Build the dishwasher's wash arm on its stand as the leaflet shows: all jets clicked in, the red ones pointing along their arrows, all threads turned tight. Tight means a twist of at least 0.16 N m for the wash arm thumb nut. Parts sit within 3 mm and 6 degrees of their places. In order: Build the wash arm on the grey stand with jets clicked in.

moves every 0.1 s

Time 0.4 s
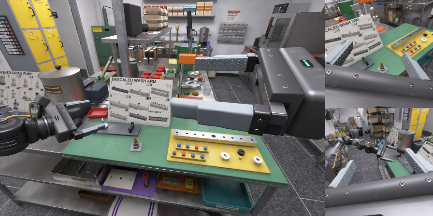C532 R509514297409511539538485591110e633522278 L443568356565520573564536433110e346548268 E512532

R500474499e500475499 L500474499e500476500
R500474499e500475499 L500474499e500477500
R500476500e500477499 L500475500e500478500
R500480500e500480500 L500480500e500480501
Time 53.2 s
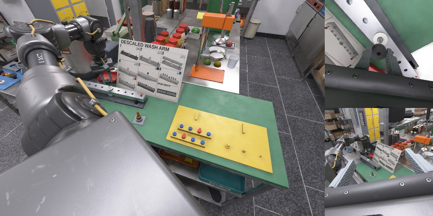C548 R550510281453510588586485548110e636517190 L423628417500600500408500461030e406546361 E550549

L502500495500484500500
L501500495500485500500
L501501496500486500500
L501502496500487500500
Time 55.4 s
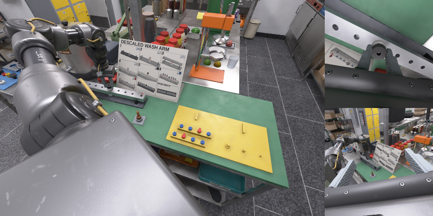C548 R550510281453510588586485548110e636517191 L424634414500600500400500506030e405544360 E550549

L501501500500561500500
L501501500500560500500
L501501500500560500500
L501501500500560500500
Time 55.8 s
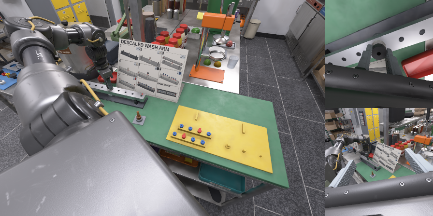C548 R550510281453510588586485548110e636517190 L424634414500600500438499578030e405543360 E550549

L501501500500559500500
L501501500499559500500
L501501499499560500500
L501501499500560500500
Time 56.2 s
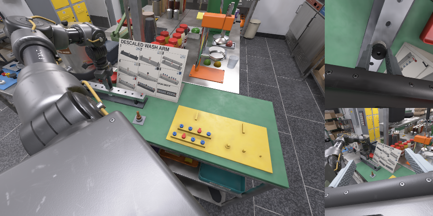C548 R550510281453510588586485548110e636517190 L424634414500600500526500597030e405542360 E550549

L501500499500560500500
L501500499500559500500
L501500499500560500500
L501500499499560500500
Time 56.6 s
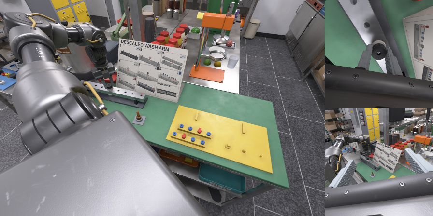C548 R550510281453511588586485548110e636517190 L424634414500600501589500546030e406540360 E550549

L501500499499560500500e501501501
L501500498500559500500
L501500498500559500500
L500500498500559500500
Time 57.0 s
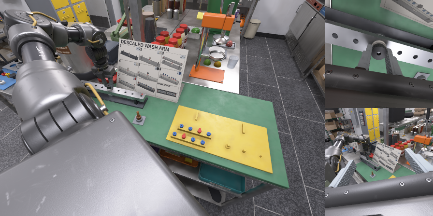C548 R550510281453511588586485548110e636517190 L424634414500600501597500475030e406539360 E550549

L500500499499560500500
L500500499499560500500
L500500499500559500500
L500500499500560500500
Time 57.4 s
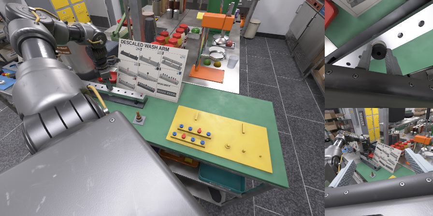C548 R550510281453510588586485548110e636517190 L424634414500600500537500407029e408536361 E550549

L500500499500559500500
L500500499500556500500e506490502
L500500499500536500500
L500500499500515500500
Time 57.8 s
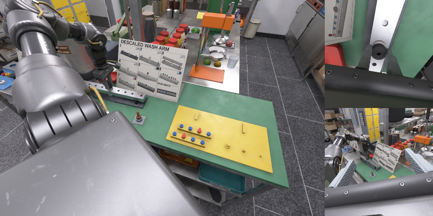C548 R550509281453510588586485548110e636517190 L424634414500600500467500406029e410531362 E550549

hold
hold
L500500500500499500512
hold
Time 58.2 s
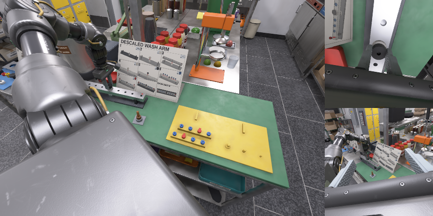C548 R550509281453510588586485548110e636517190 L424634414500600500465500406032e410531362 E550549

hold
hold
L500499500500497500500
L500499500500478500500
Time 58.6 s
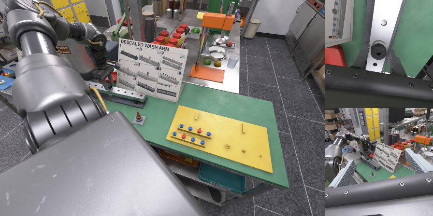C548 R550509281453510588586485548110e636517190 L424634414500600500469500405041e410531362 E550549

L500500500500457501500
L500500499500444500500
L500500500500442500500
L500500500500442500500
